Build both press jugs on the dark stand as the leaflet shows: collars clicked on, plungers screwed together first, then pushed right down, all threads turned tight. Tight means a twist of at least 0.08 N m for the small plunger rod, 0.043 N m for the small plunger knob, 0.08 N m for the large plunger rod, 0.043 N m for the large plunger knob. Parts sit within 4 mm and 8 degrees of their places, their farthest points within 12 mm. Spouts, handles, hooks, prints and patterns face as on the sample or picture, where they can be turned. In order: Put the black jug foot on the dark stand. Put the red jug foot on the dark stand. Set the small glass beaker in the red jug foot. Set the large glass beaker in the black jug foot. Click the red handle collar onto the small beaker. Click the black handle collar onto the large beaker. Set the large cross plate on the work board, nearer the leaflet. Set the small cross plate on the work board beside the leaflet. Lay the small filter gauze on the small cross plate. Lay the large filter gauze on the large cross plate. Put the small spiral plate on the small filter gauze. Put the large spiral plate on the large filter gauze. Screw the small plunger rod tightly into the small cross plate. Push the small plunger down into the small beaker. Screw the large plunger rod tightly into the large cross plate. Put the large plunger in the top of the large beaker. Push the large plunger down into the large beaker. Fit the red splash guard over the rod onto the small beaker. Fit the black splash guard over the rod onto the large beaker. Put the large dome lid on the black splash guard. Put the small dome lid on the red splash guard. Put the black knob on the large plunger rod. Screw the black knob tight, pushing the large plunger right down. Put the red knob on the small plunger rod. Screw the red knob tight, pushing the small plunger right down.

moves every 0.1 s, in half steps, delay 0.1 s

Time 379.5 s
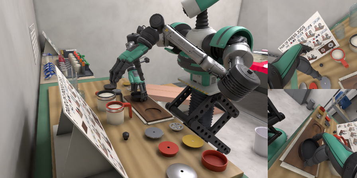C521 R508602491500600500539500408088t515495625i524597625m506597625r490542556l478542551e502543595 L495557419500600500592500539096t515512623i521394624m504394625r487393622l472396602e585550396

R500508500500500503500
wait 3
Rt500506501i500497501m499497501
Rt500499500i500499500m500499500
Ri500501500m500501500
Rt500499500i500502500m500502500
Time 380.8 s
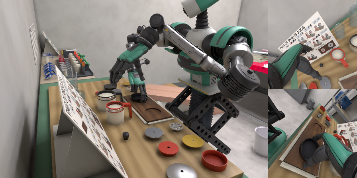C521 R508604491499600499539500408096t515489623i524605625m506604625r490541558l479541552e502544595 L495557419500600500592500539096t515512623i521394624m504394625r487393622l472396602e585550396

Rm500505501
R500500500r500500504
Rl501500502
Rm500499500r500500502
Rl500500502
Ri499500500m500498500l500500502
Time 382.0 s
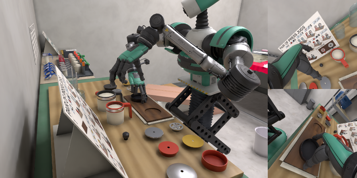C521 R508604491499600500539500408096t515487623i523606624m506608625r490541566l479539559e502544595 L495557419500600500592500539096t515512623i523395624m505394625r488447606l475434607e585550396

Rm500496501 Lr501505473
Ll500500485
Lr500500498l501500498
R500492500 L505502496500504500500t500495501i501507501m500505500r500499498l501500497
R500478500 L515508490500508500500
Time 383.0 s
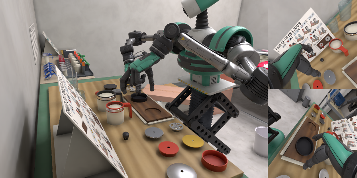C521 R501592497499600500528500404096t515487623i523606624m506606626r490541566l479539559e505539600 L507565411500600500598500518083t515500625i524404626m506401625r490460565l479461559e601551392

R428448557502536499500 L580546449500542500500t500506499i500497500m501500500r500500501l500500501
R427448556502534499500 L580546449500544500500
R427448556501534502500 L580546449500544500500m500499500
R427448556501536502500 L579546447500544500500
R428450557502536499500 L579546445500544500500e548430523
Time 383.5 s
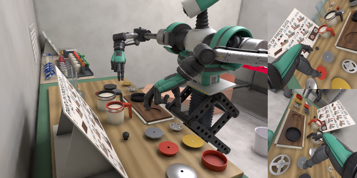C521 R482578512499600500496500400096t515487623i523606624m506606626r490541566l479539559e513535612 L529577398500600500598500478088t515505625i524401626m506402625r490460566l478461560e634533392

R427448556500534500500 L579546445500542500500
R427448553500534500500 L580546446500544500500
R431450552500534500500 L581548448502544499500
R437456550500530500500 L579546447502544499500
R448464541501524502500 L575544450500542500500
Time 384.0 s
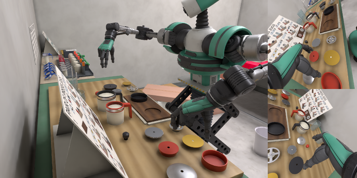C521 R463564527500600499464499407096t515487623i523606624m506606626r490541566l479539559e517532617 L550590383500600501582500443088t515505625i524401626m506402625r490460566l478461560e643522397

R463474528501518502500 L569540455499538498500
R479484515500512500500 L556534464500532497500
R492492506 L539526475500524497500
R498498501 L523514486500514500500
R500500500
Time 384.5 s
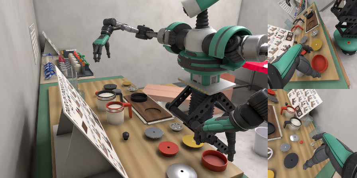C521 R456559532500600499453499411096t515487623i523606624m506606626r490541566l479539559e517531617 L565599373500600501562501422088t515505625i524401626m506402625r490460566l478461560e642524396

L503500500
hold
L500500500
L500506500
L501516502499500498500
L501524502
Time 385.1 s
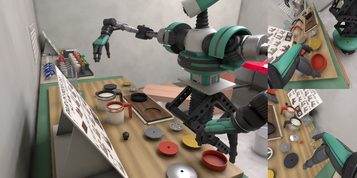C521 R456559532500600499454499411096t515487623i523606624m506606626r490541566l479539559e517531617 L566599373500600501562501421088t515505625i524401626m506402625r490460566l478461560e642525396

L501530502
L500530500
L500526500
L500518500
hold
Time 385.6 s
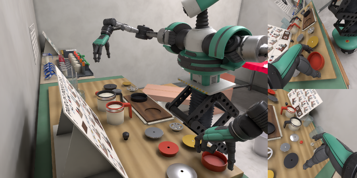C521 R456559532500600499454499411096t515487623i523606624m506606626r490541566l479539559e517531617 L566607373501600500562500421088t515505625i524401626m506402625r490460566l478461560e640527395

hold
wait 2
Lt500498500i500501500m500503500
Lt500496500i500503500m500505500
Lt500496500m500505500
Lt500496500i500503500m500505500
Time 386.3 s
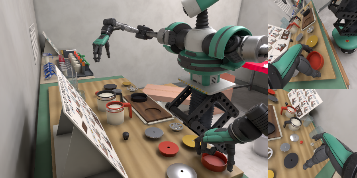C521 R456559532500600499454499411096t515487623i523606624m506606626r490541566l479539559e517531617 L566608373501600500562500421084t515503625i523403626m506405625r490460566l478461560e640527395

Lt500496500i500503500m500505500
Lt500496500m500505500
Lt500496500i500502500m500505500
Lt500501500i500502500m501500500
Li500502500m500499500
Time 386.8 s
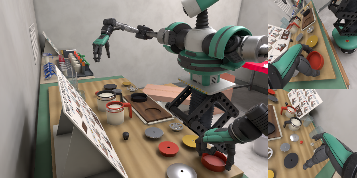C521 R456559532500600499454499411096t515487623i523606624m506606626r490541566l479539559e517531617 L566608373501600500562500421074t515498625i523407626m506411625r490460566l478461560e640527395

Li500502500
Li500502500
Li500502500
Li500502500
Li500502500
Li500503500
Li500498500
Lt500495501i500500499m500503500r500500499l500500499
Lt500490501i500502500m500505500r500500497l501500497
Lt500488500i500505500m500506499
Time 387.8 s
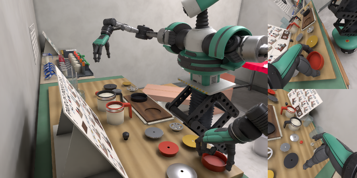C521 R456559532500600499454499411096t515487623i523606624m506606626r490541566l479539559e517531617 L566608373501600500562500421074t515499625i523410626m506410625r490460566l478461559e640527395

Lr500500497l501499497
Li500506500m500506499r500500497l501499498
Lt500490500l501500498
Lr500500497l500500498
L500496500m500506500l500500498
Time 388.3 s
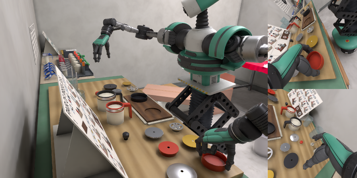C521 R456559532500600499454499411096t515487623i523606624m506606626r490541566l479539559e517531617 L566608373501600500562500421071t515497624i524411625m506411625r490460561l479460555e640527395

L500482500
L498464504r500499498l500499498
L491450523500502500500
L477444548502504499500
L465446571502506499500t501489500r500499498l500499499
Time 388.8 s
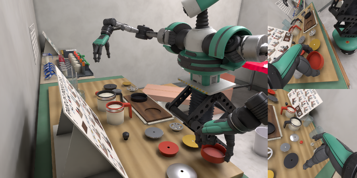C521 R456559532500600499454499411096t515487623i523606624m506606626r490541566l479539559e517531617 L564600377501600500561500421071t515497624i524411625m506412625r490459558l479459552e642525396

L457454586500508500500
L453466594500510500500
L451476598500510500500r499498499
L451486598501508502500
L450494599501508502500
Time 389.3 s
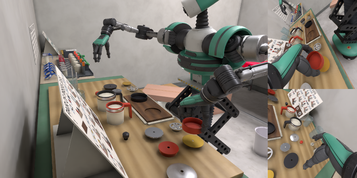C521 R456559532500600499454499411096t515487623i523606624m506606626r490541566l479539559e517531617 L552590400501600500554499416071t515497624i524411625m506412625r490458556l478458551e642524396

L450500599501508502500
L450500599500508500500
L450502599500510500500
L450504599501510502500
L450510599501508502500
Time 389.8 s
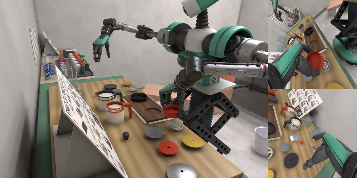C521 R456559532500600499454499411096t515487623i523606624m506606626r490541566l479539559e517531617 L539590427501600500547499412071t515497624i524411625m506412625r490457556l478458551e631538392

L453518597501508502500
L454524591501508502500
L457526583500508500500
L467522564500506500500
L479516544
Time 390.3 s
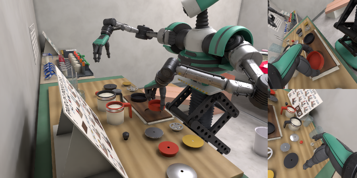C521 R456559532500600499454499411096t515487623i523606624m506606626r490541566l479539559e517531617 L527596451501600500540500408071t516497624i524411625m506412625r490457556l478458551e610557393

L490508522501502502500
hold
hold
hold
L500510500500500503500
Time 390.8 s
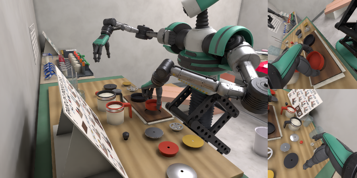C521 R456559532500600499454499411096t515487623i523606624m506606626r490541566l479539559e517531617 L524597455501600500539500408071t516497624i524411625m506412625r490457556l478458551e604561395

L501522502
L503528500500500503500
L500528500500500503500
L500524500
L500516500
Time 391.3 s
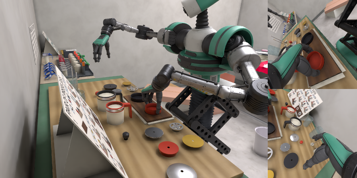C521 R456559532500600499454499411096t515487623i523606624m506606626r490541566l479539559e517531617 L524603455499600500539501408071t516497624i524411625m506412625r490457556l478458551e606563395

L500508500
hold
hold
Lt501492501i499504501m500504500
Lt500497500i500501500m500501500
Lt500501500i500499500m500499500
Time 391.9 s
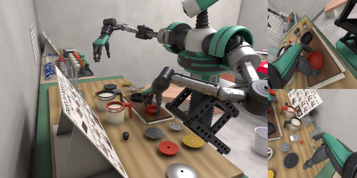C521 R456559532500600499454499411096t515487623i523606624m506606626r490541566l479539559e517531617 L524605455498600500539501408071t516498624i524411626m506411625r490457556l478458551e607563395

Lt500501500m500499500
Lt500502500i500498500m500498500
Lt500502500i500497500m500497500
Lt500505500i500494500m500493500r500501501l500501501
Lt500505500i500493500m500490500r500501502l500500503
Lm500491500r500502506l501502505
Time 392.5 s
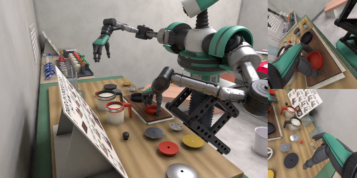C521 R456559532500600499454499411096t515487623i523606624m506606626r490541566l479539559e517531617 L524605455498600500539501408079t516501624i524407625m506407625r490457556l478458551e607563395

Lr500501504l500501503
Lt499500500m500501500r500501507l501502504
hold
Ll501501503
hold
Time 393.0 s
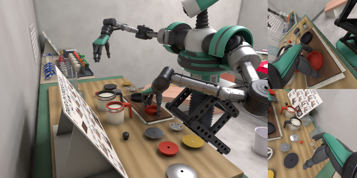C521 R456559532500600499454499411096t515487623i523606624m506606626r490541566l479539559e517531617 L524605455498600500539501408089t515505624i524401625m506400625r490460564l478461557e607563395

Lr500500501
R500500497t500503501i500497501m500498500 L500496500l500500501
R496502485501502502500t500508501i500492501m500492499 L500482500
R491506468501504502500t500506501i500494501m500500499 L499464496500498500500e498482491
R487510443500508500500t500513503i500494502m500493501r500500499l500500499e469488466 L497448471500488500500
R483514423500512500500t499502500i500499500m500497500r500500501l501500500 L492440444500478500500
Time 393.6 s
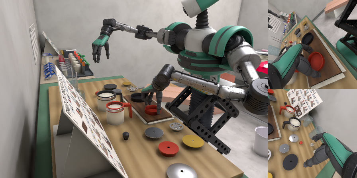C521 R455560529500600500452499412091t516494624i523599626m506601625r490541566l479539559e515531615 L524601455498600500539501408089t515505624i524401625m506401625r490460566l478461560e606562395

R478514409500514500500t500503500i500497500m500495500 L489438421500468500500
R478520401500516500500t500499499i500501499m500496500r500500501l500500501 L487442409500462500500
R476520400500516503500t500501499i501504498m500497500 L486442405502460499500
R476520400500516503500i501506498 L486440405502460499500
R476518400500516500500i501505498e464492413 L486440405499460498500
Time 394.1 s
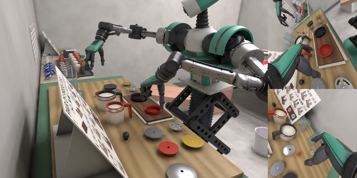C521 R449564505500600500442500419081t515499625i523594628m506596625r490540566l479539560e503529598 L521586435499600500564501423089t515505624i524401625m506401625r490460566l478461560e614551391

R475518398500516500500t500505501i500506499m500497500 L486440405499460498500
R475518398500516503500t501520501i500498501m500490500r500500498l500500498 L484440403500460500500
R475518398500516503500t500499500i500506498m500501500r500499500l501500500 L486442405502460499500
R476518400498516501500i500501499 L488446411502462499500
R476518403498516501500i500501498m500506500r500500501l500500501 L489450421500466500500
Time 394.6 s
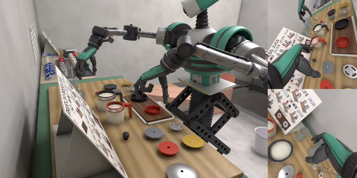C521 R443569478500600500431501428067t516511625i523596627m506589625r490540565l479539559e495528572 L517570409500600500588500452089t515505624i524401625m506401625r490460566l478461560e617545390

R477518407498516501500i500497499e507502393 L491462440500476500500
R479516416498514501500i500497500e514500395 L494474461499484498500
R485512435498512501500t500499500i500498500 L497488481499492498500
R490508456498508501500
R493504480 L501500502
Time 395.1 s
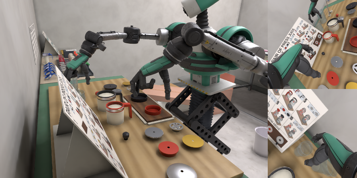C521 R437574455501600500422501438081t515499624i523595626m506595625r490540566l478539560e498529545 L515561395501600501596500471089t515505624i524401625m506401625r490460566l478461560e614544390

hold
hold
hold
R498514501
R500528503
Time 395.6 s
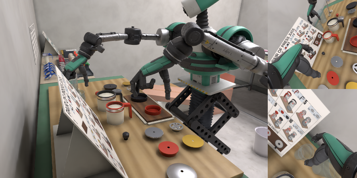C521 R436574453500600499421500439081t515499624i523595625m506595625r490540566l478539560e499530541 L515561395501600501596499471089t515505624i524401625m506401625r490460566l478461560e614544390

R501536502
R501534502
R500530500
R500526500
R502514499
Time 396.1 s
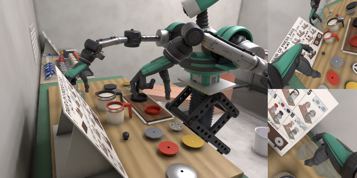C521 R436583453500600499421500439081t515499624i523595625m506595625r490540566l478539560e498534541 L515561395501600501596499471089t515505624i524401625m506401625r490460566l478461560e614544390

hold
hold
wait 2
Rt500505500i500495500m500495500
hold
Ri500495500m500495500
